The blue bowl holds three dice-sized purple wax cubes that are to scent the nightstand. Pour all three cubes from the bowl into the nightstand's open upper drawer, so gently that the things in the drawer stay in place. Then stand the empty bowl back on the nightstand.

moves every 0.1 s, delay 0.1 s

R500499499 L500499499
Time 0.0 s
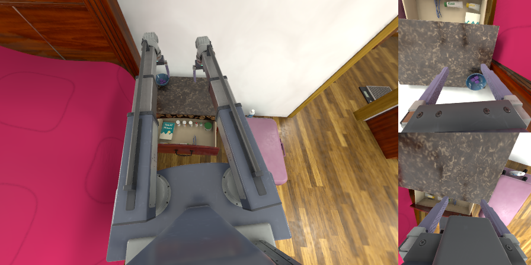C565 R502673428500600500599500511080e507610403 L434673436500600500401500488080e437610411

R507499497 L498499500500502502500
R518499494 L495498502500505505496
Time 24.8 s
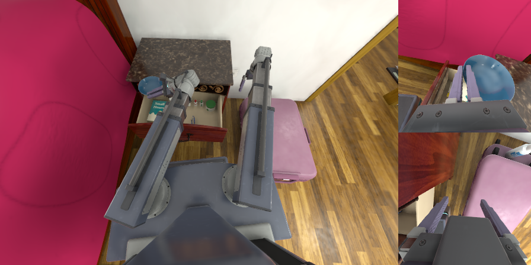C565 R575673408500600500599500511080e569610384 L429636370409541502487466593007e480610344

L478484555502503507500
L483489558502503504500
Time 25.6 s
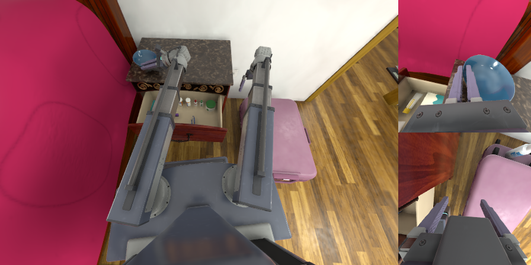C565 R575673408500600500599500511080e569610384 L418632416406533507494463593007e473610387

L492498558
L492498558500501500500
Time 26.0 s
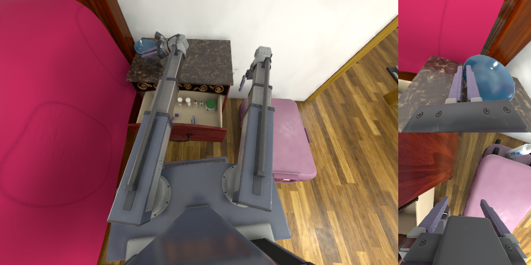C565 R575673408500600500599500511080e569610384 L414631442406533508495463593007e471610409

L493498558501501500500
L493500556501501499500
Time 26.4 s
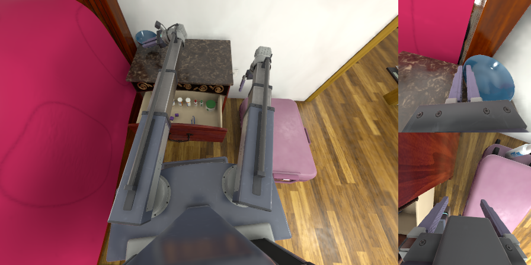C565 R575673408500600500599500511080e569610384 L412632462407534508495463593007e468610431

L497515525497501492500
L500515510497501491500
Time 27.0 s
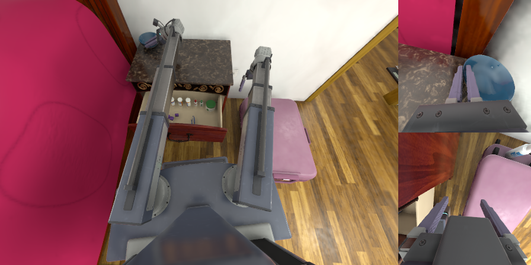C565 R575673408500600500599500511080e569610384 L411640469412546507491468594007e465610439

hold
L500499499500500500535
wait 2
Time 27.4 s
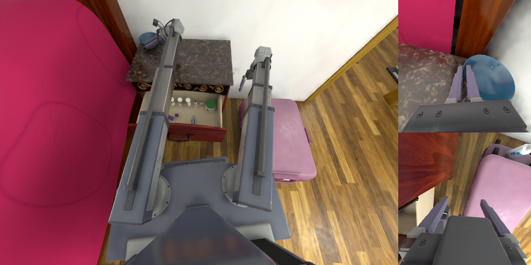C565 R575673408500600500599500511080e569610384 L411640469412546508491468594007e465610439

hold
hold
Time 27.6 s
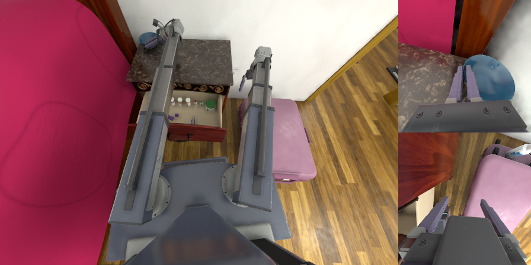C565 R575673408500600500599500511080e569610384 L411640469412546507491468594013e465610439

hold
hold
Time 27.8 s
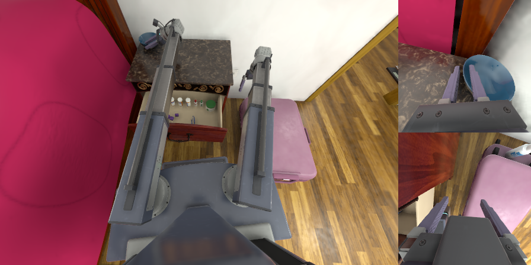C565 R575673408500600500599500511080e569610384 L411640469412546507491468594036e465610439

hold
hold
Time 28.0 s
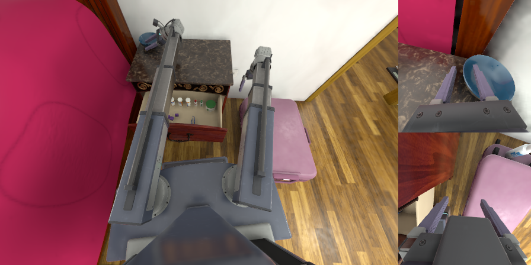C565 R575673408500600500599500511080e569610384 L411640469412546507491468594042e465610439

hold
L499497500500500501500
L500490499501500504500
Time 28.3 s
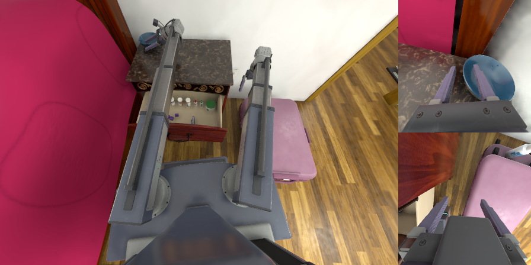C565 R575673408500600500599500511080e569610384 L411639469411546507491468594042e465610439

L502481497503500509500
L506471492505500513500
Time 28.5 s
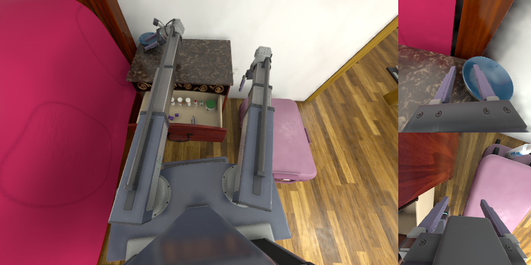C565 R575673408500600500599500511080e569610384 L412635468408539508494466594042e466610438

L509466485506500516500
L513469470506500514500
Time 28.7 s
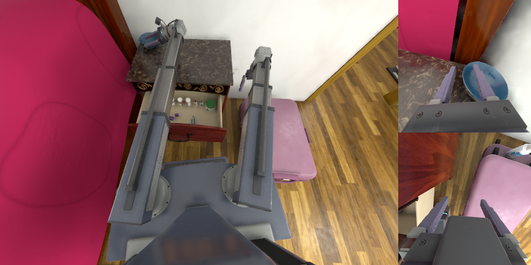C565 R575673408500600500599500511080e569610384 L413630466405531509497462593042e470610435

L516476457504500510500
L516484456503500507500
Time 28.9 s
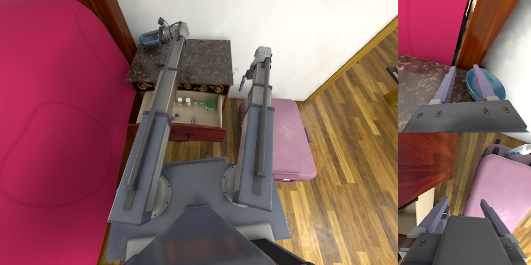C565 R575673408500600500599500511080e569610384 L416626458403524510500459591042e474610426

L513489465502500505500
L507493480
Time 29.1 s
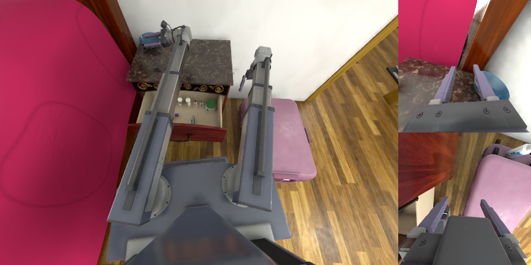C565 R575673408500600500599500511080e569610384 L420623449403520511502458591042e477610419

hold
L500499499
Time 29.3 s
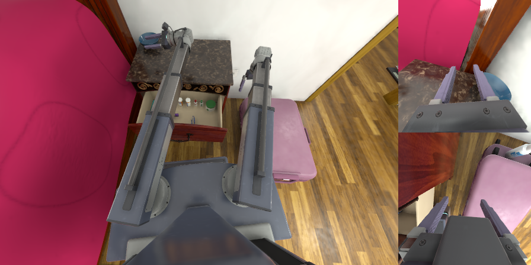C565 R575673408500600500599500511080e569610384 L420623449402519511502458591042e477610417

hold
hold
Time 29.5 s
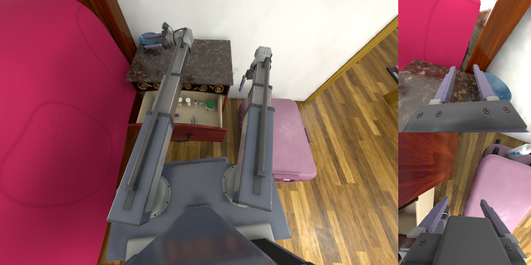C565 R575673408500600500599500511080e569610384 L420623449402519511502458591042e477610417

hold
hold
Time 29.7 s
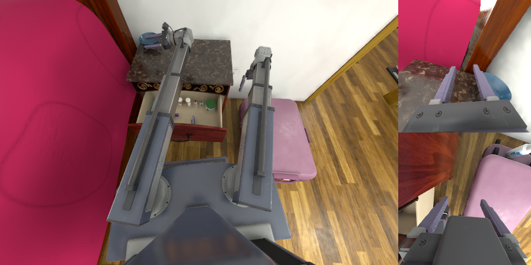C565 R575673408500600500599500511080e569610384 L420623449402519511502458591042e477610417

hold
hold
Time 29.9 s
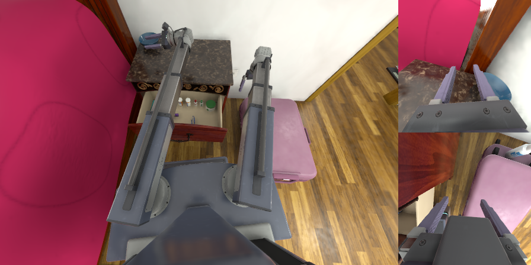C565 R575673408500600500599500511080e569610384 L420623449402519511502458591042e477610417

hold
hold
